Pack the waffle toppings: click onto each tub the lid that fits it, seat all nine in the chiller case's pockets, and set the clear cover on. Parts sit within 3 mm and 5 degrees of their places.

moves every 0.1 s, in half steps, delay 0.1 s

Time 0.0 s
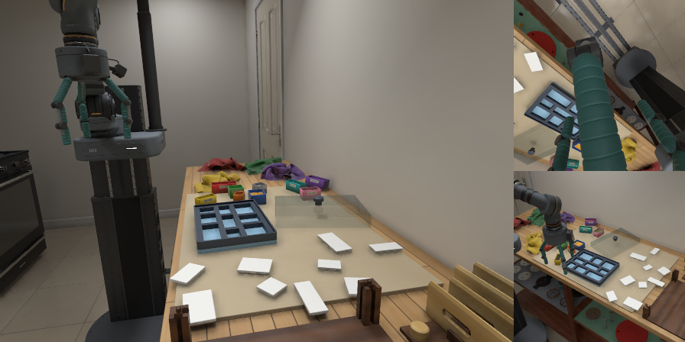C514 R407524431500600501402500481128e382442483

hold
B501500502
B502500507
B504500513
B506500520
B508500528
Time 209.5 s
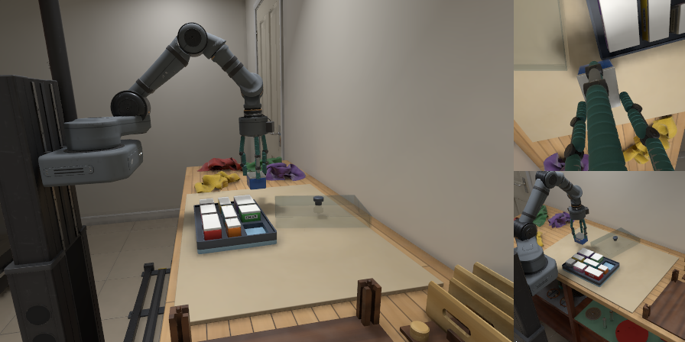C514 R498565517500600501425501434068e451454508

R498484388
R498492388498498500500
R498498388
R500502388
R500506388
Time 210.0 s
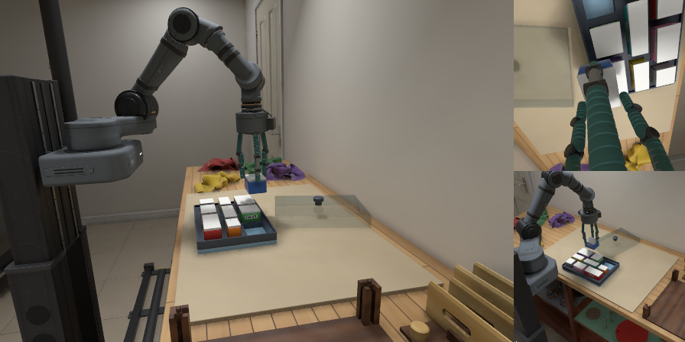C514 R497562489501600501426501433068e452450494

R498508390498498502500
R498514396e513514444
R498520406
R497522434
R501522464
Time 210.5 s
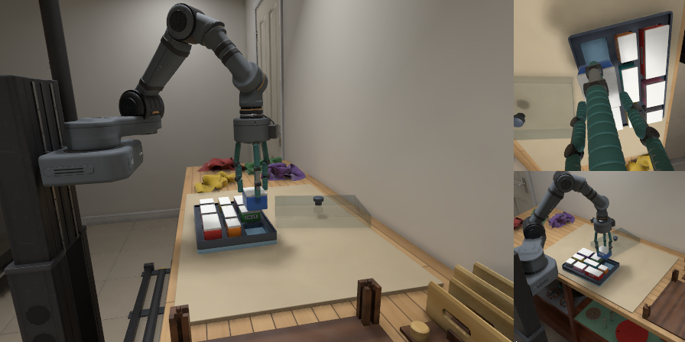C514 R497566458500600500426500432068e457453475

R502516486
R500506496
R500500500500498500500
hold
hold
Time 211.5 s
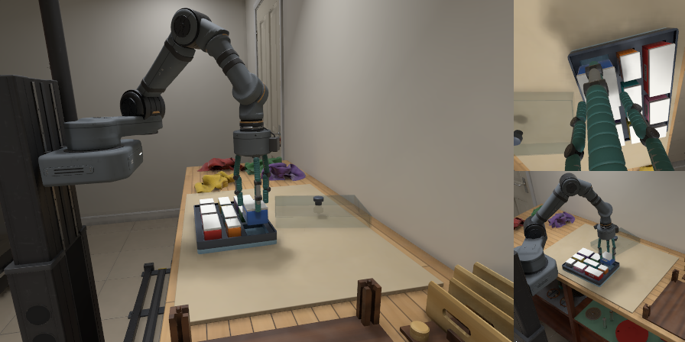C514 R497575456500600500426500432068e462459472

R500524500
R498520500
R500518500
R502518500
R502516500
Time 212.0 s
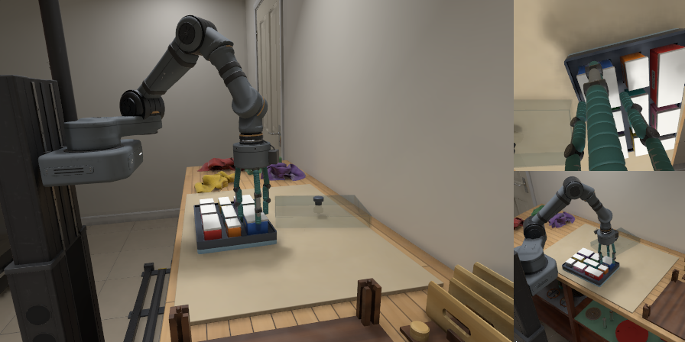C514 R497582456500600500426500432068e464462471

R500508500
hold
hold
R500504502498500500510
R500500502498500500505
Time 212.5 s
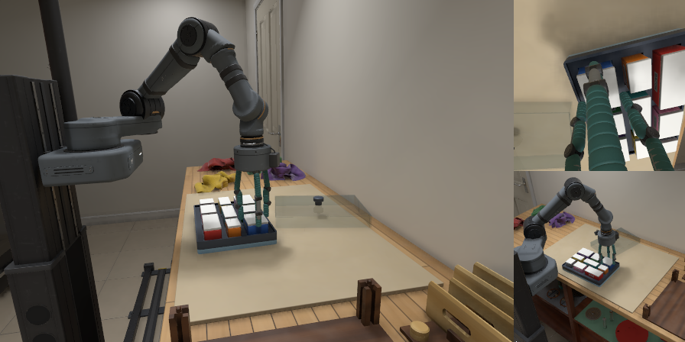C514 R497583456500600500426500433068e464463471

hold
R500500500
hold
hold
hold
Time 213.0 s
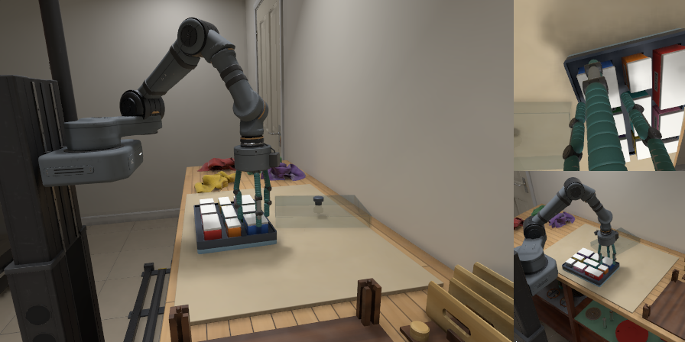C514 R497583456500600499426500432073e464463472

hold
R500484500500498500500
R504466502500494500497
R518448514500486500500
R535438527500476500496
R557446543500470500500
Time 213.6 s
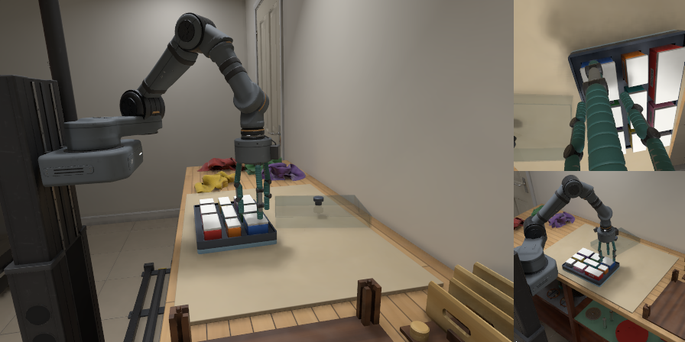C514 R499576457501600499430500429070e462459474

R575464555500468502500
R583480562500468502500
R585490564502468500495
R583496564502466498500
R583498564500466498496
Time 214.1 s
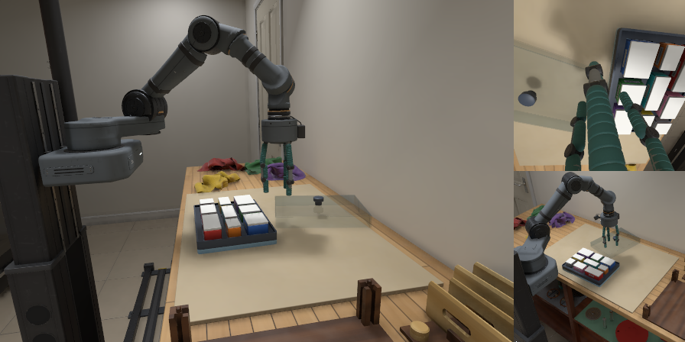C514 R518567472499600500454499411065e470460482

R585502564500468498500
R585508562502468498500
R581514560502470498500
R573518551502472498497
R551522535500478498500
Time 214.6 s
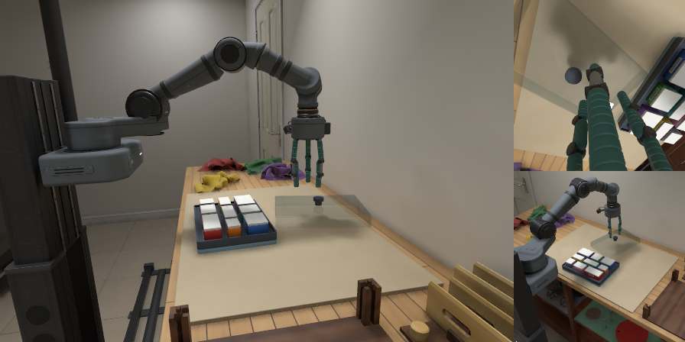C514 R542569490499600499486499401060e488478488

R528522519500486498500
R512514508502494498500
R506506504
hold
hold
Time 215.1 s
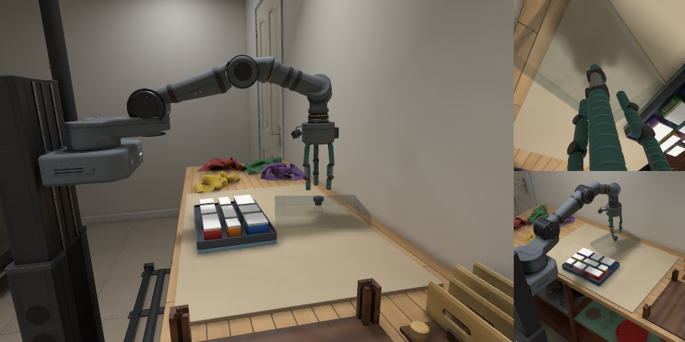C514 R548572494500600500495500400058e491484489

hold
hold
R500514498
R500528500
R500538500
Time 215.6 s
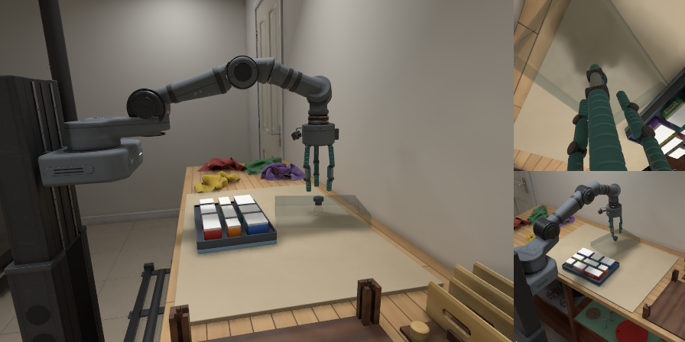C514 R548575494500600500495500400058e492485489

R500542500
R500536500
R500526502500500498467
R502514502
R500506500500498500500
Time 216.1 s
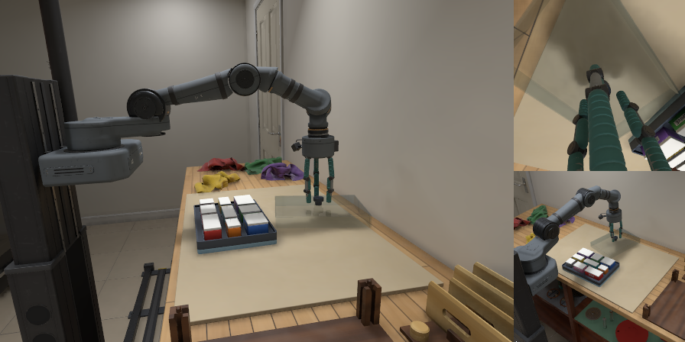C514 R548583494500600500495500400056e492489489

R500502498
R500500498
hold
hold
hold
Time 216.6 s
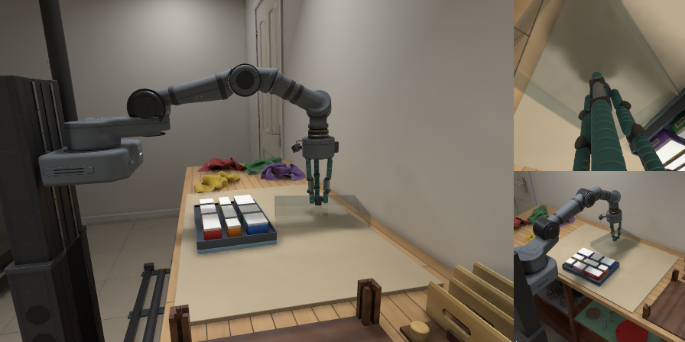C514 R548584494500600500496500400033e493490489

R498482500
R498464500500502500500
R494440498500514500500
R484424496500528500500e476454506
R470424491500534500500e464442507
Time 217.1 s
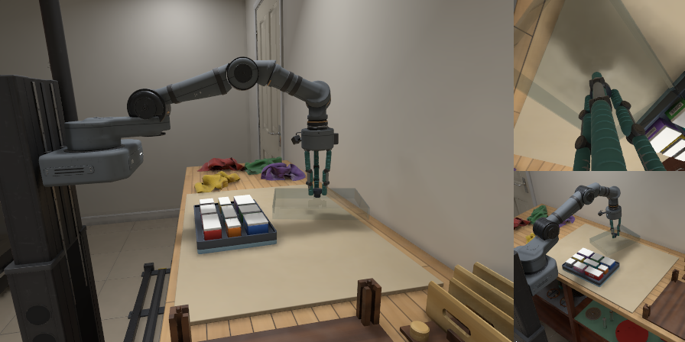C514 R547573494500600500485500401033e489482489

R452434489500534500500e456430505
R436448483500536500500
R426462481500536502500
R420476478500536502500
R420484478500536502500
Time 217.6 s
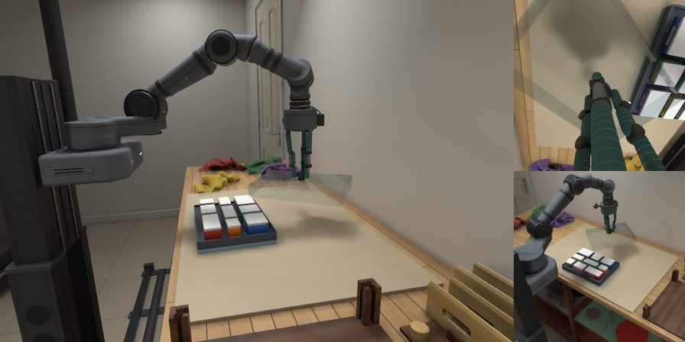C514 R530560489501600501452501412033e474464491

R418492478500536502500
R418496478500536502500
R418498476498534502500
R420498478500534502500
R418500478500536502500
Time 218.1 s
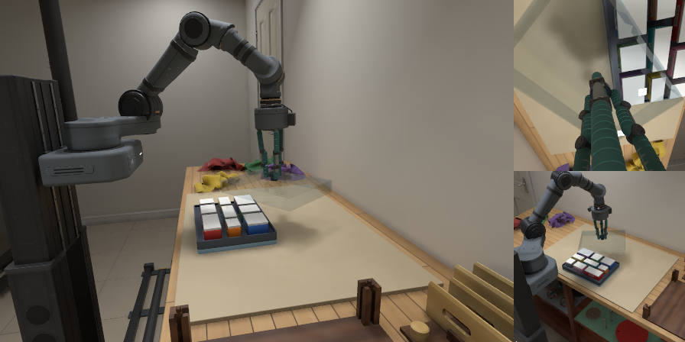C514 R510559484502600500428501431033e461455491

R418500478500536504500
R418502478500536502500
R420506478500534502500
R422510478500534502500
R428516479500534502500
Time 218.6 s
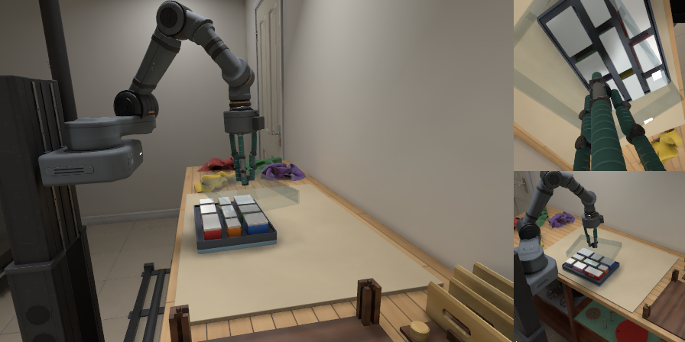C514 R486561477501600500407501463033e444447489

R448522485500526502500
R470522493500518502500
R488514498
R496506500
R500500500500500500500
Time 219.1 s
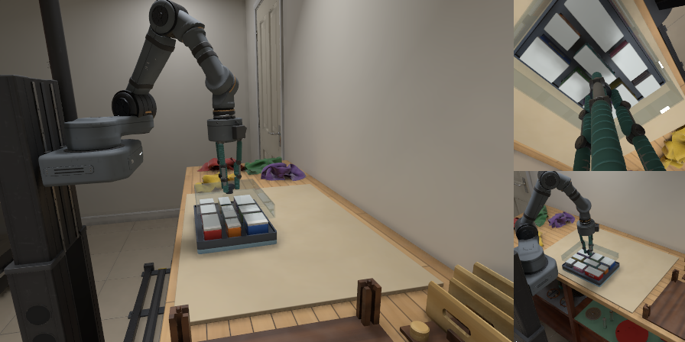C514 R478566475500600500403500477033e442447488

hold
hold
R500508498498500498500
R498518498498500496500
R498522500498500494500
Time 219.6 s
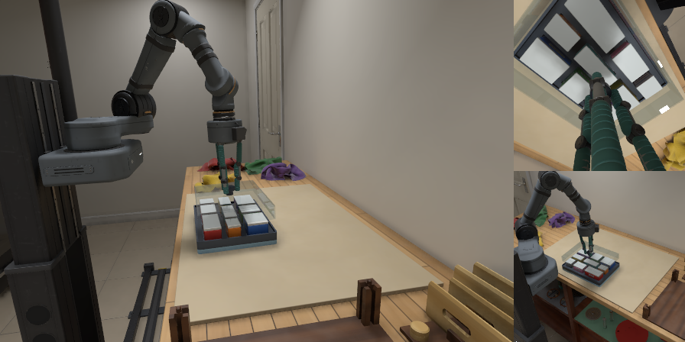C514 R478568475502600499403502477033e442448488

R498522498498500494500e496512502
R498520498
R498516500
R498510502
R496504504
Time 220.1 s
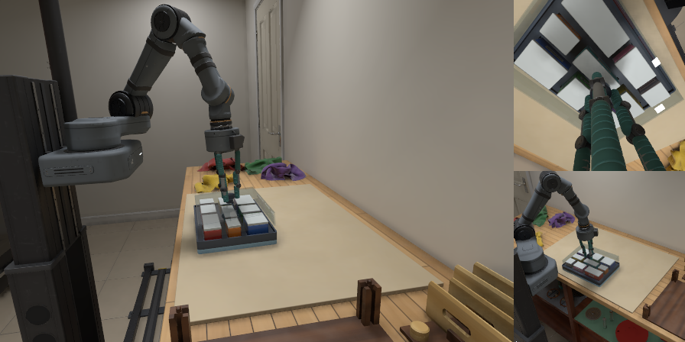C514 R478574475505600498403504477033e443451487

R494500504
R494498504
R498502502500500502500
R502508500502500506500
R504512498504500508500
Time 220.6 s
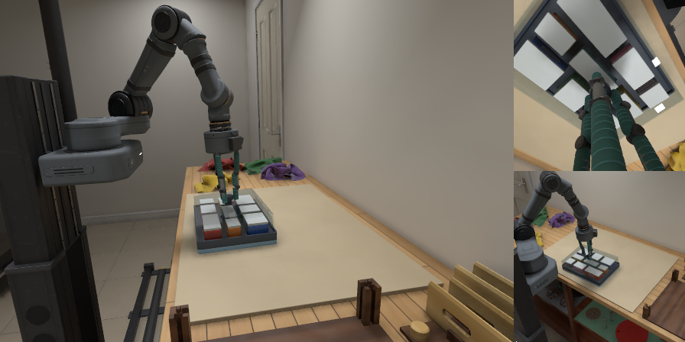C514 R477575475504600498403503477033e443451488

R504512498504500506500
R502508498
R502502498
R500500500500500500500
hold
